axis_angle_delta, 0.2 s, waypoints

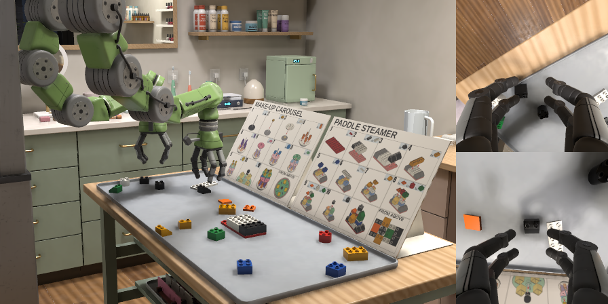R 520 90 876, 0 0 -100, -13 99 0, 50, tips 18 -34 146, 18 33 146, -18 32 146, -18 -32 146. L 420 301 900, 0 -1 -100, 86 -51 0, 43, tips 18 29 147, 18 -30 146, -18 -30 147, -18 30 147. Base. Camera -305 -1506 1348, 48 85 -21, 87 -49 0

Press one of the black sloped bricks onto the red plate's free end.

right position: 0.0 0.0 0.0; gripper: 4.5; thumb: 0.0 0.4 0.1; index: 0.0 -0.3 0.1; middle: 0.0 -0.3 0.1; ring: 0.0 0.2 0.1
left gripper: 4.3; index: 0.0 0.0 0.0; middle: 0.0 0.0 0.0; ring: 0.0 0.0 0.0
base: 0.0 0.0 0.0
